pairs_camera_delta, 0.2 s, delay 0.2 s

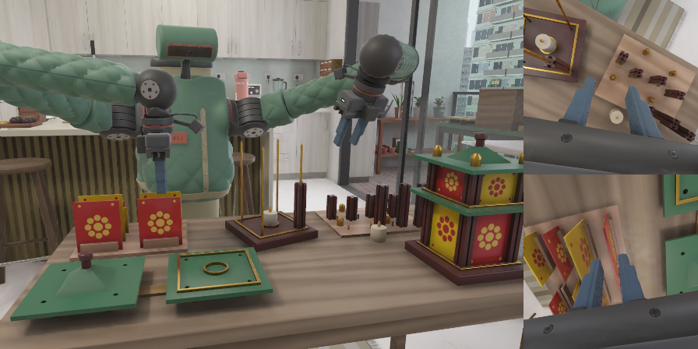R -221 26 821, -1 98 22, 21 21 -95, 20. L 205 -84 899, -21 78 59, 89 -9 44, 39. Camera 1115, 1 -98 -22

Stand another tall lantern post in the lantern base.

R: position x=+0 y=+0 z=+0 | L: position x=+83 y=+41 z=+27 rotation rx=+0.2 ry=+1.7 rz=+0.1
